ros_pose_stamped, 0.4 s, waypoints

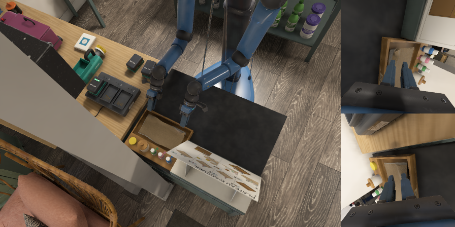R 650 -189 934, 67 0 -74, -74 1 -67, 18. L 651 29 933, 67 0 -74, 74 0 67, 18. Base. Camera 1029 385 2278, -27 -31 -91, -49 86 -14
right_pose: {position: {x: 0.6505, y: -0.1885, z: 0.9344}, orientation: {x: -0.656, y: 0.663, z: -0.254, w: 0.257}}
right_gripper: {position: 0.0184}
left_pose: {position: {x: 0.6508, y: 0.0289, z: 0.9325}, orientation: {x: 0.661, y: 0.659, z: 0.253, w: 0.255}}
left_gripper: {position: 0.0178}
base: {forward: 0.0000, left: 0.0000, turn_left: 0.000}

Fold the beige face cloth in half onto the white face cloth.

right_pose: {position: {x: 0.6433, y: -0.1880, z: 0.9384}, orientation: {x: -0.656, y: 0.663, z: -0.255, w: 0.257}}
right_gripper: {position: 0.0584}
left_pose: {position: {x: 0.6436, y: 0.0293, z: 0.9365}, orientation: {x: 0.662, y: 0.658, z: 0.254, w: 0.255}}
left_gripper: {position: 0.0578}
